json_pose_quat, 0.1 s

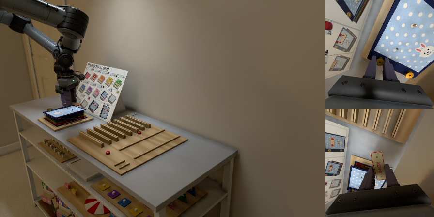R 382 -150 151, 0 0 -100, -87 -50 0, 30. L 459 72 72, 0 0 -100, -96 -29 0, 22. Base. Camera -175 -1346 555, 67 66 -34, 70 -71 -1
{"right": {"position": [0.382, -0.150, 0.151], "rotation": [0.000, -0.866, 0.501, 0.001], "gripper": 0.030}, "left": {"position": [0.459, 0.072, 0.072], "rotation": [0.000, 0.802, -0.598, -0.001], "gripper": 0.022}, "base": [0.000, 0.000, 0.000]}

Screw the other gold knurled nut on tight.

{"right": {"gripper": 0.027}, "left": {"position": [0.459, 0.071, 0.072], "rotation": [0.000, 0.657, -0.754, -0.001], "gripper": 0.018}}
